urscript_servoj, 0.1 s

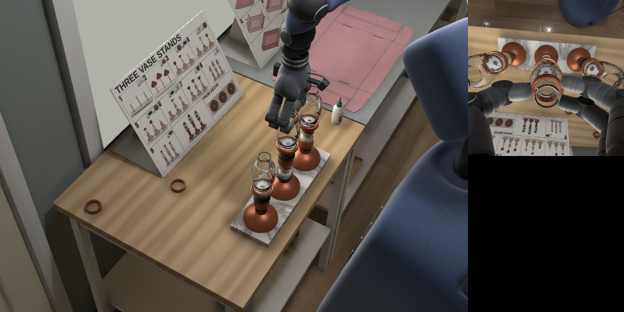R joints 122 41 -118 132 -71 14 69, 573 -192 289, 0 0 -100, -31 95 0, 35, tips 0 -30 158, 15 28 160, -15 27 160. Torso joints 771. Base. Camera -179 660 1399, 50 -45 -74, -66 -75 1
servoj([2.1309, 0.7203, -2.0519, 2.3040, -1.2353, 0.2409, 1.2073])
rq_move(196)
set_thumb([0.000, -0.030, 0.158])
set_index([0.015, 0.028, 0.160])
set_middle([-0.015, 0.027, 0.160])
set_torso([0.771])
set_base([0.000, 0.000, 0.0000])

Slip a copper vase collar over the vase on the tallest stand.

servoj([2.1220, 0.7210, -2.0540, 2.3053, -1.2325, 0.2287, 1.2077])
rq_move(221)
set_thumb([0.000, -0.025, 0.156])
set_index([0.015, 0.023, 0.158])
set_middle([-0.015, 0.023, 0.158])
set_base([0.000, 0.000, 0.0002])
